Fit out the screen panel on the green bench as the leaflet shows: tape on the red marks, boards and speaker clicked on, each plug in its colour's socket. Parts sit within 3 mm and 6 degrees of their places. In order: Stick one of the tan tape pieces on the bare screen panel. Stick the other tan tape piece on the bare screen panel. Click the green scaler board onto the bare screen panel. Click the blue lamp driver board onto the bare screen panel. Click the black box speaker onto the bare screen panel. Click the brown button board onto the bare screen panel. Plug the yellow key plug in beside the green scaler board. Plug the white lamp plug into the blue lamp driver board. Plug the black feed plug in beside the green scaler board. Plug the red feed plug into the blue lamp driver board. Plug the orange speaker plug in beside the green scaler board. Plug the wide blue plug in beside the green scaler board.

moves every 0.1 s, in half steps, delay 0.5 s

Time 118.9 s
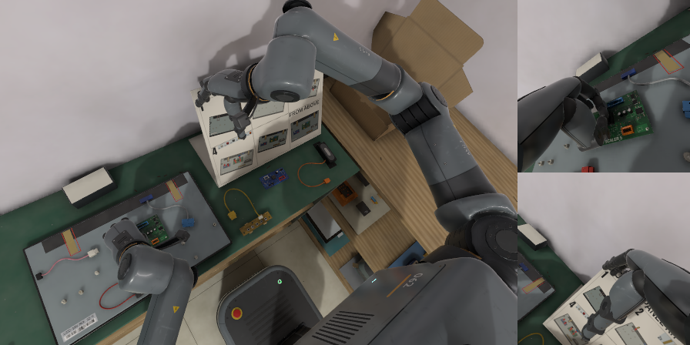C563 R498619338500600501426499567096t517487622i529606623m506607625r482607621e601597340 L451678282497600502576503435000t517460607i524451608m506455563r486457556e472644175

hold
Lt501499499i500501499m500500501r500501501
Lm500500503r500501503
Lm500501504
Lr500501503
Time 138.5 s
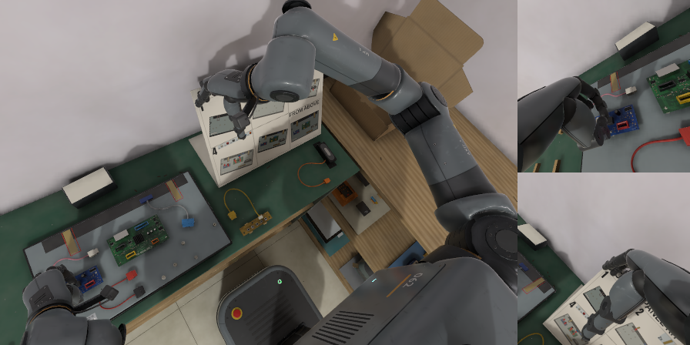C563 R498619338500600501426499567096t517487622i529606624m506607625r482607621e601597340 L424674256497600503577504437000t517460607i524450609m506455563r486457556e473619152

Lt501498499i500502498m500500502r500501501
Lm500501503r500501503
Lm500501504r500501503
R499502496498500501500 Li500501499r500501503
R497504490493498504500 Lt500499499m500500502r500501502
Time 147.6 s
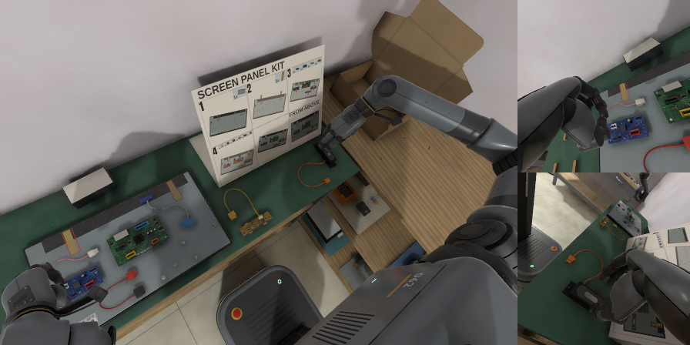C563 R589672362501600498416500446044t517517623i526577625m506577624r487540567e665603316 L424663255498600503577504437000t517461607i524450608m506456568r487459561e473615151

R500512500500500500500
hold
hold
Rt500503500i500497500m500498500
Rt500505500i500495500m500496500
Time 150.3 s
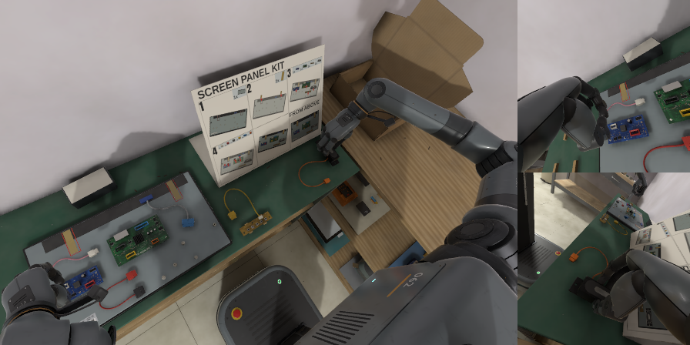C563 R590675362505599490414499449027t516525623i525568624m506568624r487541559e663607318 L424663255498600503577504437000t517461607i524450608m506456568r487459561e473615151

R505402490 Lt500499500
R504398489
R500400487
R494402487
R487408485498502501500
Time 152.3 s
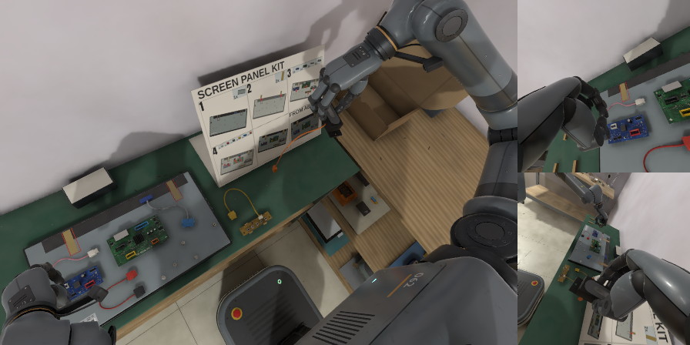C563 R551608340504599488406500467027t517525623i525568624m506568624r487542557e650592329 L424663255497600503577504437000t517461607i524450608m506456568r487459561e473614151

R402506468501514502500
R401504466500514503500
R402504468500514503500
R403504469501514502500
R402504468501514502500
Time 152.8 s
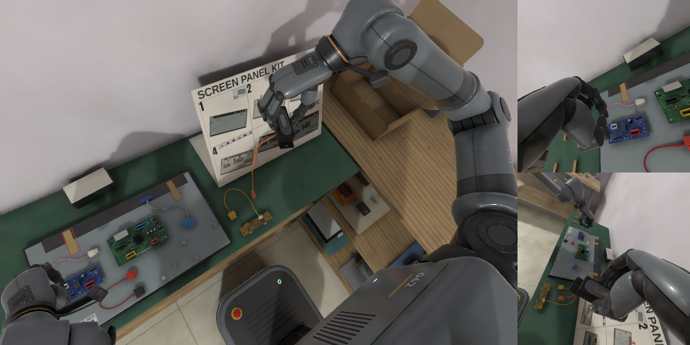C563 R524609331503599488402500479027t517525623i525568624m506568624r487542557e629595338 L424663255497600503577504437000t517461607i524450608m506456568r487459561e473614151

R402504468500514503500e415490496
R402504468500514503500e413484487
R402504468501514502500
R402504468501514502500
R403502469501514504500
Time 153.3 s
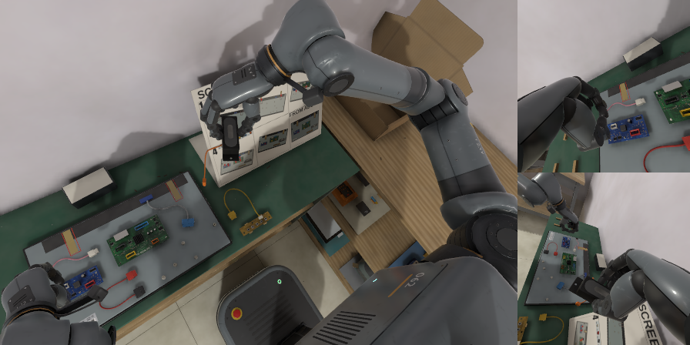C563 R497610321501599488400500492027t517525623i525568624m506568624r487542557e605594341 L424663255497600503578504437000t517461607i524450608m506456568r487459561e473614151

R404504471500514503500
R411504473501512502500
R418502475501512502500
R428502477501512502500
R439502484501510502500e452486459
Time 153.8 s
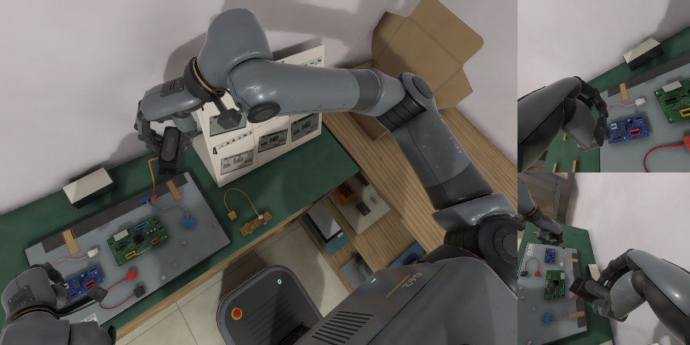C563 R470610311499599488400500504027t517525623i525568624m506568624r487542557e580590334 L424663255498600503578504437000t517461607i524450608m506456568r487459561e473615151

R450504487500506503500e463488466
R461502491500506503500
R475504495
R482500497
R490500501501502502500
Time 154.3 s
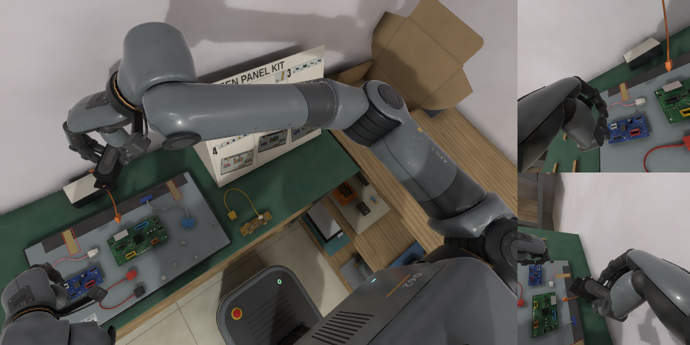C563 R449611303498599489401500514027t517525623i525568624m506568624r487542557e561586322 L424663255498600503577504437000t517461607i524450608m506456568r487459561e473614151

R496500498
hold
hold
hold
hold
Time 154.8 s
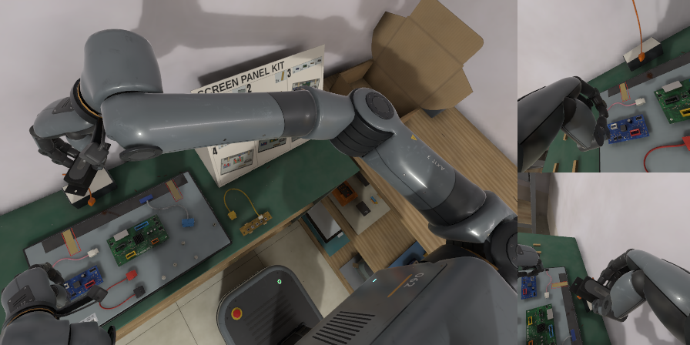C563 R442611301497599489402499517027t517525623i525568624m506568624r487542557e556584316 L424663255498600503577504437000t517461607i524450608m506456568r487459561e473614151

hold
R501498502
hold
hold
R501500502
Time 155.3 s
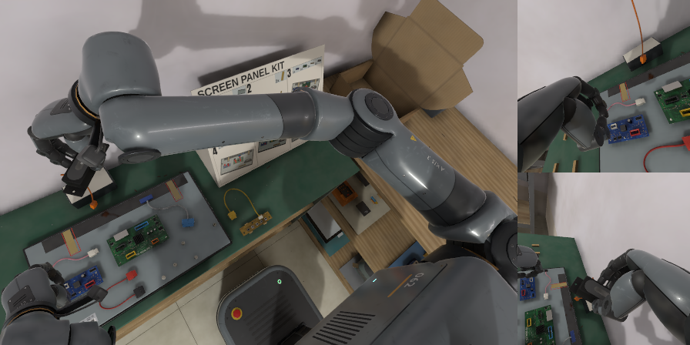C563 R442611301497599489402499518027t517525623i525568624m506568624r487542557e555585316 L424663255498600503577504437000t517461607i524450608m506456568r487459561e473614151

hold
hold
hold
hold
R502502499
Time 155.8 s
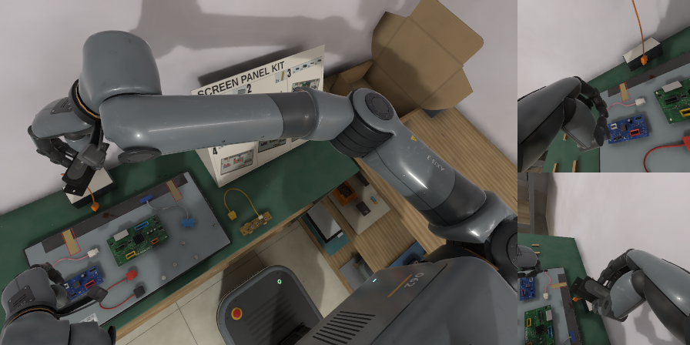C563 R442611301497599489402499518027t517525623i525568624m506568624r487542557e556585316 L424663255498600503577504437000t517461607i524450608m506456568r487459561e473614151

R502506499
R501512502
R501516502
R506522500499500498500
R511528501
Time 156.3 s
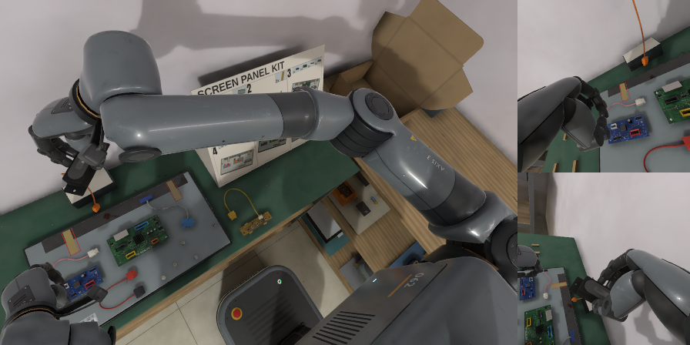C563 R442611301497599489402499518027t517525623i525568624m506568624r487542557e556585316 L424663255498600503577504437000t517461607i524450608m506456568r487459561e473614151

R515532503
R522536505
R528540508t504519495i499489497m500492498r500501499
R535542507498502501500
R541544508498504501500
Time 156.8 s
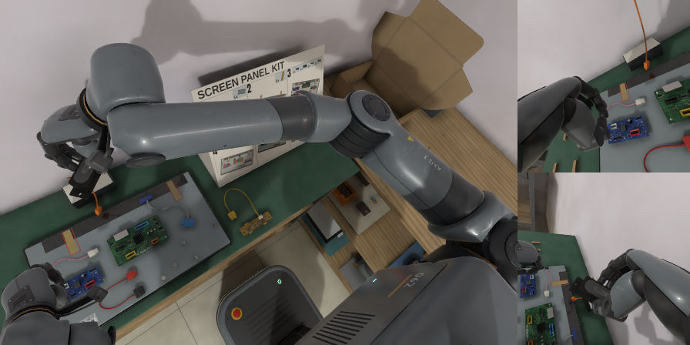C563 R443617301497599489402499518027t517525623i525568624m506568624r487542557e557588318 L424663255498600503577504437000t517461607i524450608m506456568r487459561e473614151

R548544507499506498500e543522532
R552544503499508498500e547522531
R554544499500512500500e545522528
R553544497500516500500
R552548493500518497500t501519495
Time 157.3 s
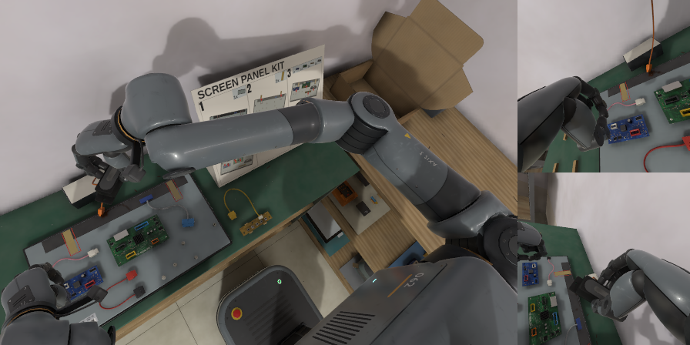C563 R451628303496599488402498519027t518524623i525568624m506567624r486543556e565595325 L424663255498600503577504437000t517461607i524450608m506456568r487459561e473614151

R549548490500522497500
R547548484499526498500
R544548481500528500500
R543550477502528499500
R540550476500530497500
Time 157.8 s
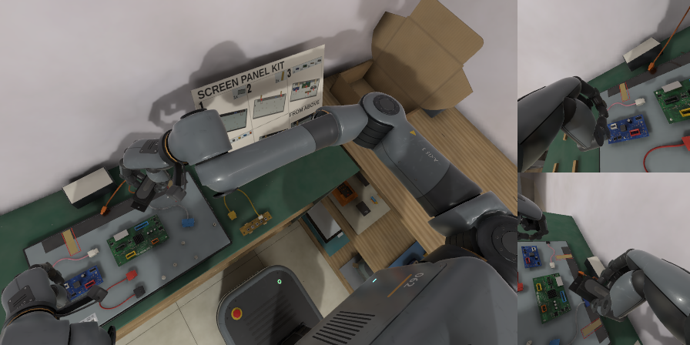C563 R465640303495599489405499532027t518524623i525568624m506567624r486543556e577602333 L424663255498600503577504437000t517461607i524450608m506456568r487459561e473614151

R536548475499530498500
R535548473500528500500
R532544473502526499500
R529540475502526499500e492524488
R525536476500522500500e491518489
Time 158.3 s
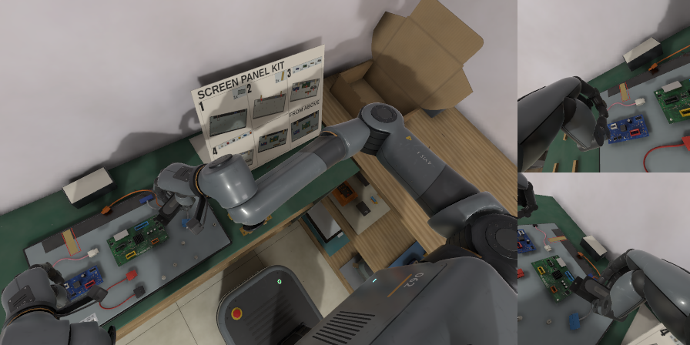C563 R477654298492599490417499556027t518524623i525568624m506567624r486543556e583611333 L424663255498600503577504437000t517461607i524450608m506456568r487459561e473614151

R522534479499520498500e492522488
R517526483499516498500
R514518486502512499500
R511516491502508499500
R506512492500506500500
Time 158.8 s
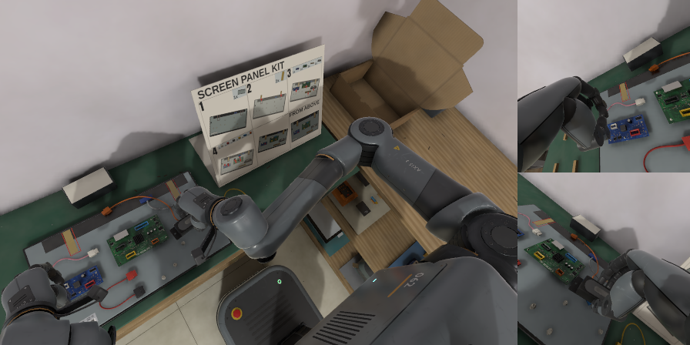C563 R486666292490599493434499575027t518524623i525568624m506567624r486543556e582619330 L424663255498600503577504437000t517461607i524450608m506456568r487459561e473614151

R505506496500504500500
hold
hold
R500500500
hold
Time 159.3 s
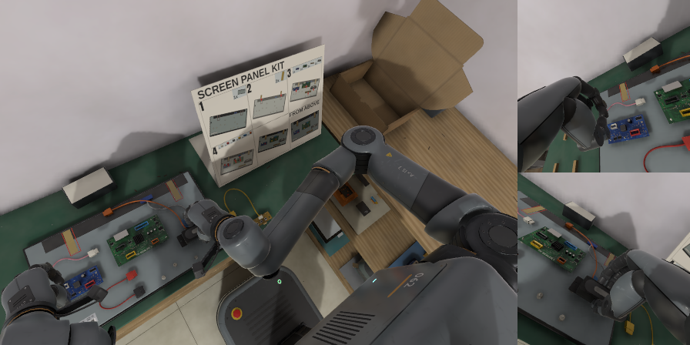C563 R489671288489599494442499582027t518524623i525568624m506567624r486543556e581624328 L424663255498600503577504437000t517461607i524450608m506456568r487459561e473614151

hold
R502508499503500503500t500519495
R503516500504500505500
R503518500
R501516502501500502500
R500514500
R500514500
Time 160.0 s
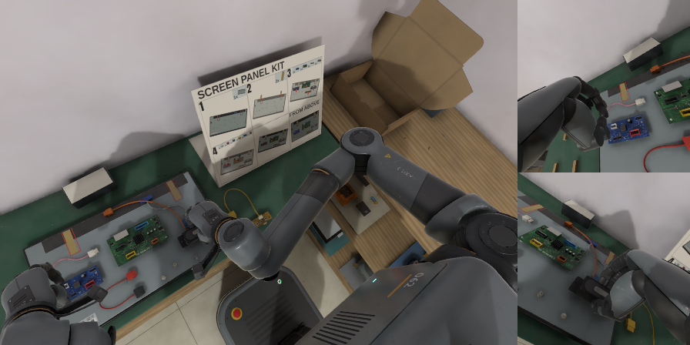C563 R489672288489599495443498582027t517524623i525568624m506567624r486543556e581624328 L424663255498600503577504437000t517461607i524450608m506456568r487459561e473614151

R502516499
R502520499
R500526500
R500530500t503518495m500492497
Rt502519495
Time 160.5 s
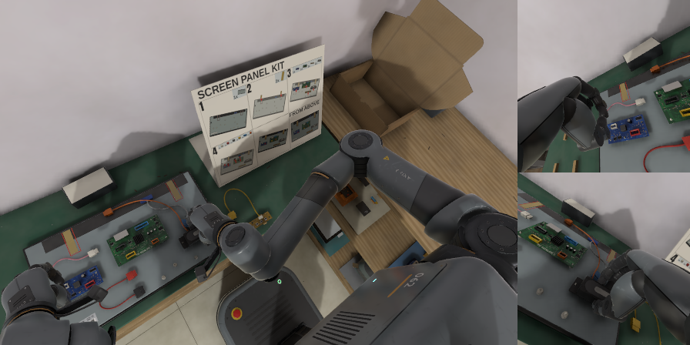C563 R489676288487599496443496582026t516525623i525567624m506568624r486543556e582626327 L424663255497600503577504437000t517461607i524450608m506456568r487459561e473614151

R503520500
R503512500
R503504500e497494503
R503496500
R502490499
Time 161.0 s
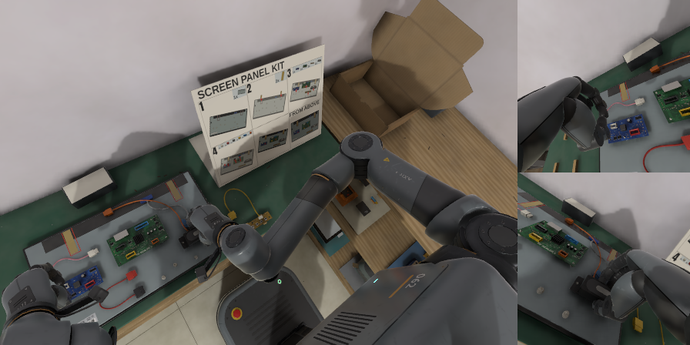C563 R489677288486599496443495582026t516524623i525567624m506567623r486543556e582627327 L424663255497600503577504437000t517461607i524450608m506456568r487459561e473614151

R502490499
hold
R501498502 L501498502
hold
R500498500
R500490500 L500500497
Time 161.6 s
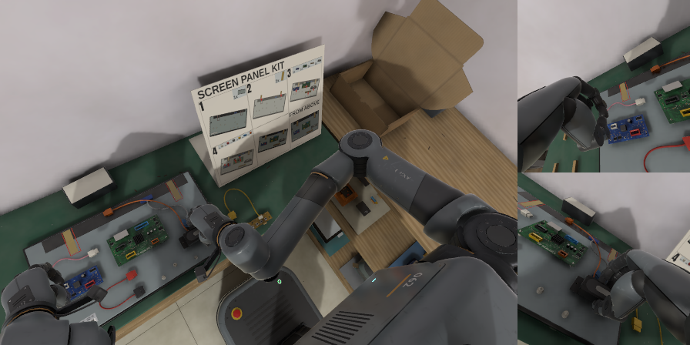C563 R489676288487599496443496582027t516524623i525567624m506568624r486543556e582626327 L424663255498600503578504437000t517461607i524450608m506456568r487459561e473614151

R500482500
R500482500 L500500500
R500484500
hold
hold
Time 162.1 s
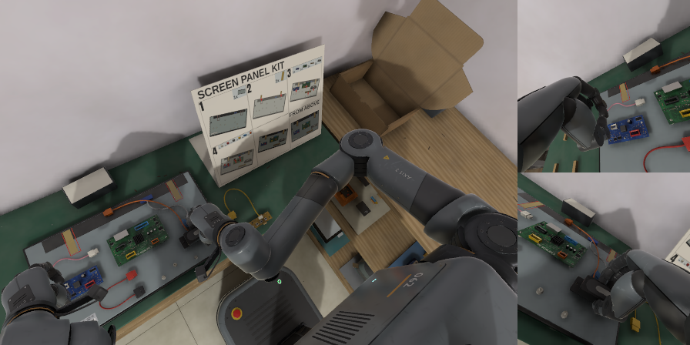C563 R490675288487599496443496582027t516524623i525567624m506568624r486543556e582625327 L424663256498600503577504437000t517461607i524450608m506456568r487459561e473614151

hold
R502512499500502503500
R500522497501504504500
R499522498500504503500
R500518500
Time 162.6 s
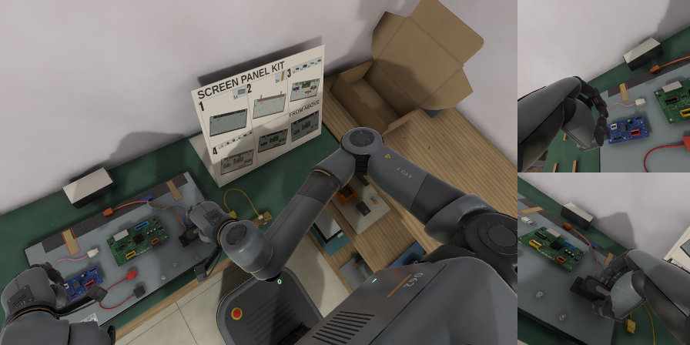C563 R490671288487599496443496582027t516524623i525567624m506568624r486543556e581624328 L424663255498600503577504437000t517461607i524450608m506456568r487459561e473614151

R500516500
R500514500e500500500
R502516499e500498500
R503520500500500500500
R503526500
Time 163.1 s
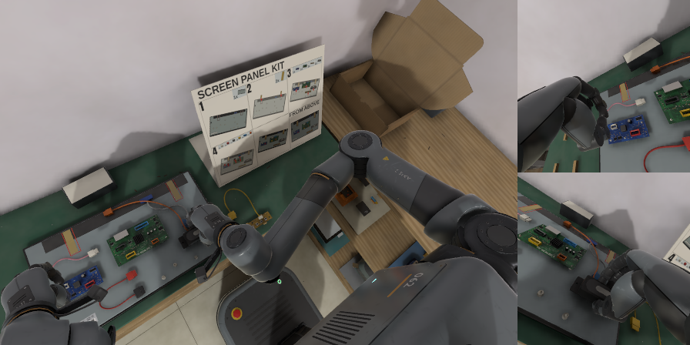C563 R489675288485599496445495583027t516524623i525567624m506568624r486543556e582627327 L424663255498600503577504437000t517461607i524450608m506456568r487459561e473614151

R501530502
hold
hold
R503512500
R503504500
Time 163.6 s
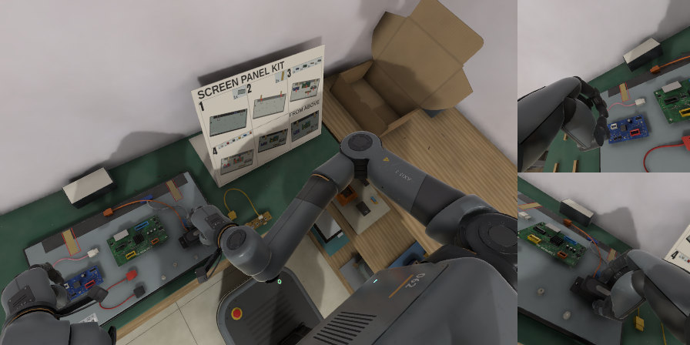C563 R489677288484599497445494583026t516525623i525567624m506568623r486543556e582627327 L424663255497600503577504437000t517461607i524450608m506456568r487459561e473614151

R500496500
R500490500
R502490499
hold
hold
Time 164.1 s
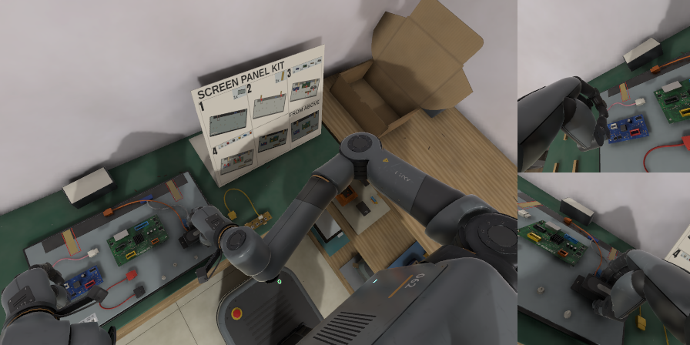C563 R489678288484599496445494583026t516525623i525567624m506568623r486543556e582627327 L424663255498600503577504437000t517461607i524450608m506456568r487459561e473614151

hold
R500490500
R500482500
R500480500
R501484502
R501490502
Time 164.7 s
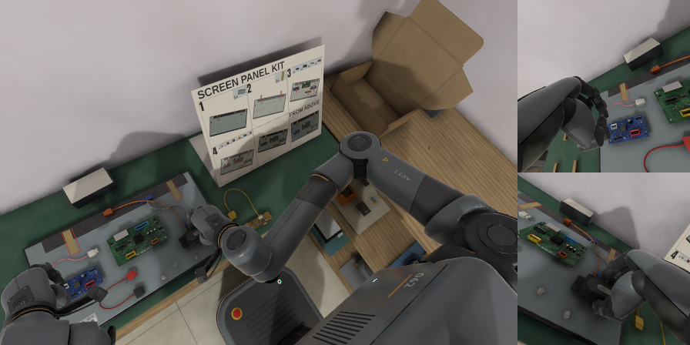C563 R489677288485599496445495583027t516524623i525567624m506568624r486543556e582627327 L424663255498600503577504437000t517461607i524450608m506456568r487459561e473614151

hold
hold
hold
R498512501498500501500
R498524501496500501500e504506499
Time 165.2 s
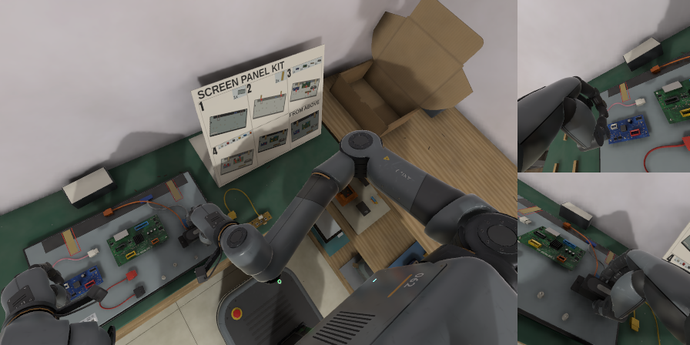C563 R490673288485599496445495583027t516524623i525567624m506568624r486543556e582626327 L424663255498600503577504437000t517461607i524450608m506456568r487459561e473614151

R498524501e503504500
R500520500e502504499
R502516499
R502514499
R500516500
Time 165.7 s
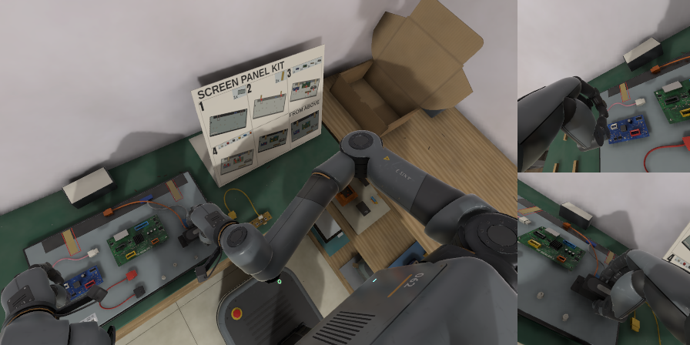C563 R489675288484599495445496583027t516524623i525567624m506568624r486543556e582626327 L424663255498600503577504437000t517461607i524450608m506456568r487459561e473614151

R500522500
R500526500
R500530500
R501530502
R503522500
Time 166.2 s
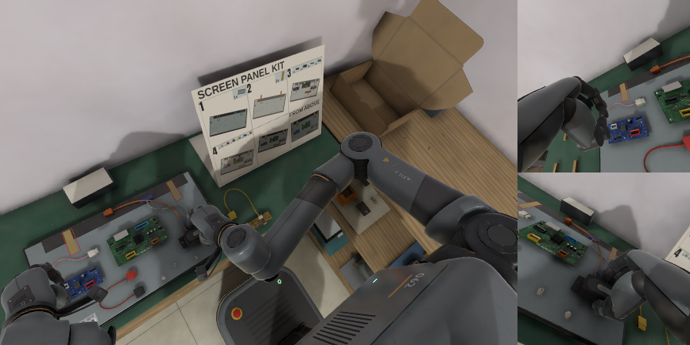C563 R489678288484599495445495583026t516524623i525567624m506568623r486543556e583627327 L424663255497600503577504437000t517461607i524450608m506456568r487459561e473614151

R501516502
R501508502
R501500502
R500494500
R500492500
hold
